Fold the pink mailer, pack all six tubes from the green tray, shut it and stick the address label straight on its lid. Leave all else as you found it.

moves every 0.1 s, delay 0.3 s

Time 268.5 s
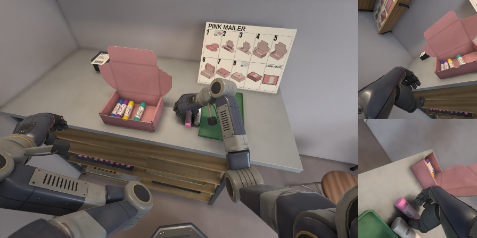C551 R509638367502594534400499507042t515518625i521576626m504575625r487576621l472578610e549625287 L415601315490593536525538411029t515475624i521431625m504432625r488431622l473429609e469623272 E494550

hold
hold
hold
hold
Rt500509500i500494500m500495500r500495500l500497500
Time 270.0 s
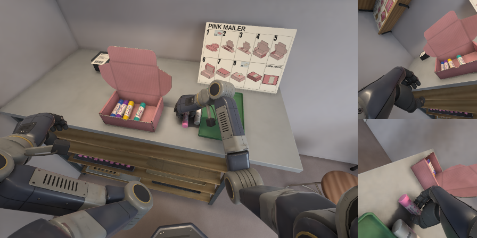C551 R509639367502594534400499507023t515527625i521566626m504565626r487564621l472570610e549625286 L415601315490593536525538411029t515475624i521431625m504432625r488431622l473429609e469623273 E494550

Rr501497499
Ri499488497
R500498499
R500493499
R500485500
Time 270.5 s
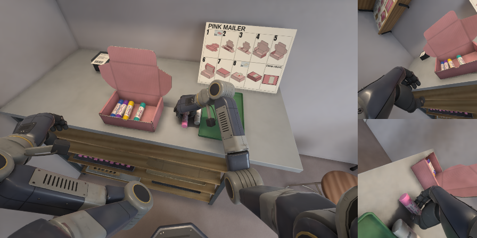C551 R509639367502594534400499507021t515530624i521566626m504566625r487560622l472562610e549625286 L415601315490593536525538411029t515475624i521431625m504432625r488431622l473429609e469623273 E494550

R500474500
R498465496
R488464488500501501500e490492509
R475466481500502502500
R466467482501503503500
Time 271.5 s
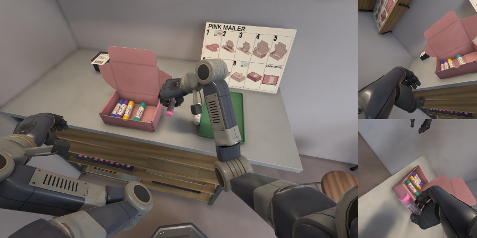C551 R492612360499594535401494512021t515530624i521566626m503565625r488560622l472562610e542619293 L415601315490593536525538411029t515475624i521431625m504432625r488431622l473429609e469623272 E494550

R455515518501503505500
R462523516502503504500
R479517509502502503500
hold
hold
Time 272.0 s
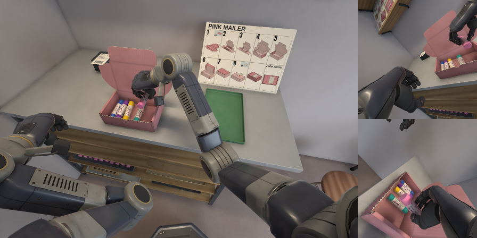C551 R466612369493593535403486518021t515530624i521566626m503565625r488560622l472562610e531611298 L415601315490593536525538411029t515475624i521431625m504432625r488431622l473429609e470623272 E494550

Rt500518494m501497499
hold
hold
hold
R501500499
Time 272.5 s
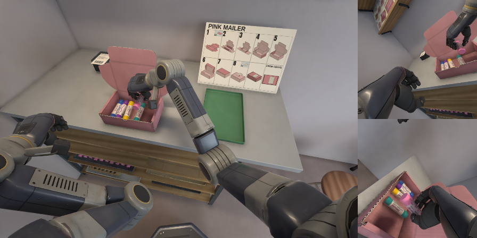C551 R462615370492593536403484518021t515530624i521566626m504566625r488560622l472562610e529611297 L415601315490593536525538411029t515475624i521431625m504432625r488431622l473429609e469623272 E494550

hold
hold
R500501499
R498512500
R496524500
R497528499
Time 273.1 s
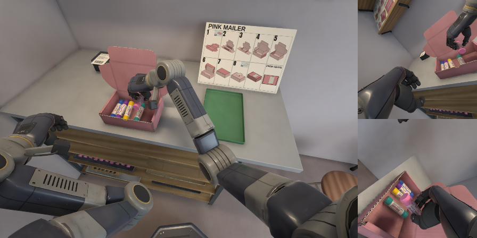C551 R462615370492593536403484518021t515530624i521566626m504566625r488560622l472562610e529612297 L415601315490593536525538411029t515475624i521431625m504432625r488431622l473429609e469623272 E494550

R499526499
R500523499
R501519499
R501515499
R501511499
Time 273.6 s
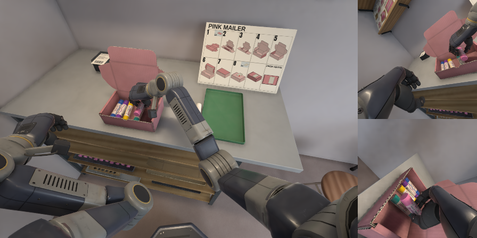C551 R461627371492593536403484518021t515530624i521566626m504566625r488560622l472562610e531615293 L415601315490593536525538411029t515475624i521431625m504432625r488431622l473429609e469623272 E494550

R500505499
hold
R501503499
hold
hold
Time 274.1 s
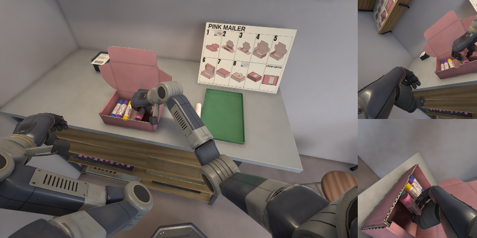C551 R461633371491593537403483518021t515530624i521566626m504566625r488560622l472562610e531618291 L415601315490593536525538411029t515475624i521431625m504432625r488431622l473429609e469623272 E494550

R505503498
R508504497
R506507498
R502510499
R498513499
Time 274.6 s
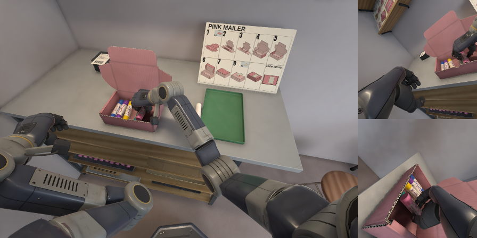C551 R462633371491592537403483518021t515530624i521566626m504566625r488560622l472562610e532618291 L415601315490593536525538411029t515475624i521431625m504432625r488431622l473429609e469623272 E494550

R494515500499500499500
R492516501t503519494m500496499
R494517501498500498500
R498517500
hold
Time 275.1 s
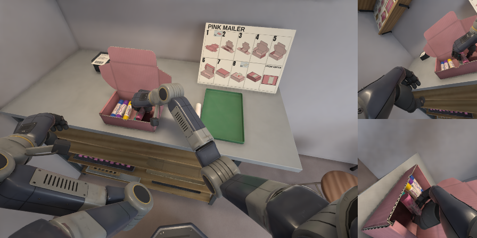C551 R460634372488592538404480518021t514530624i520566626m504566625r488560621l472562610e532619291 L415601315490593536525538411029t515475624i521431625m504432625r488431622l473429609e469624273 E494550

hold
hold
hold
Rt500512497i500489498m500496499r500499500
Rt500504499i500496499m500499500
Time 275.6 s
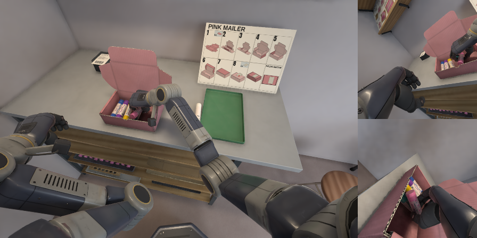C551 R458635372488592538404480518019t517533624i520569626m504567625r488559621l472562610e531618291 L415601315490593536525538411029t515475624i521431625m504432625r488431622l473429609e469624273 E494550

Rt500499500i500501500m500501500r500501500l500501500
Rt499497500i500501500m500502500r500502500l500503500
Rt499496500i500501500m500503500r500504500l500504500
Rt499495500i500502499m500504500r500505500l500505500
Rt499489500i501504499m501509500r500514500l499514500
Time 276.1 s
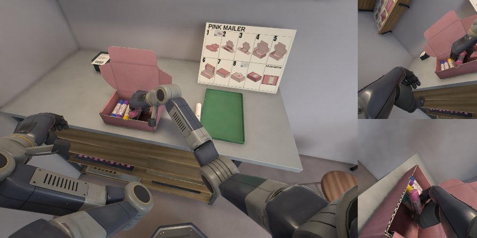C551 R458635372488592538404480518023t518533624i520572627m504568625r488560621l472562610e531618291 L415601315490593536525538411029t515475624i521431625m504432625r488431622l473429609e469624273 E494550

Rt498490501m501509501r500511500l501511500
Rt498492500i502499499m501508501r500509500l501509499
Rt499496500i502495499
R502504499i502493499m500499500r500502500
Rt500501500i501493499m500496500
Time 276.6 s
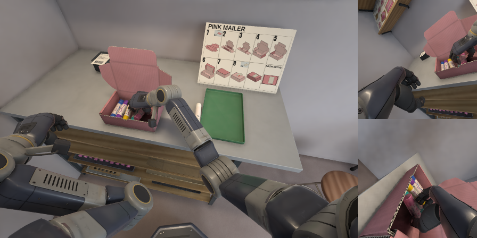C551 R458636371489592537404481518045t516521624i520582626m504580625r488573621l472576610e531618291 L415601315490593536525538411029t515475624i521431625m504432625r488431622l473429609e469623273 E494550

R501498498i500493499
R501488499t500503500i499493500m500497500
R501475500i499493500m500497500
R501461500t500505500
R503452498t500501500i500501500
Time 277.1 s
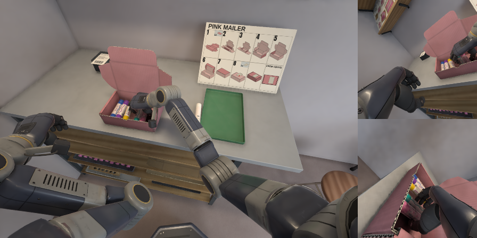C551 R459637371491593536403483518048t515515624i522577625m504578625r488576621l473578609e531618290 L415601315490593536525538411029t515475624i521431625m504432625r488431622l473429609e469623272 E494550

R516458491501499499500i500503501
R532471485501498497500t500499500i500504501
R546486483500498496500
R555495483500498496500
R559501487500498495500
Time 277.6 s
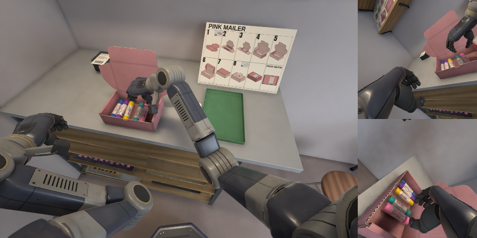C551 R464617369491592537403484517041t515519624i521574625m504576625r488576621l473578609e531614295 L415601315490593536525538411029t515475624i521431625m504432625r488431622l473429609e470623272 E494550

R560503492499499495500
R560505498498499496500e518506496
R559507505498499496500
R556510515498499495500
R550514522498499495500
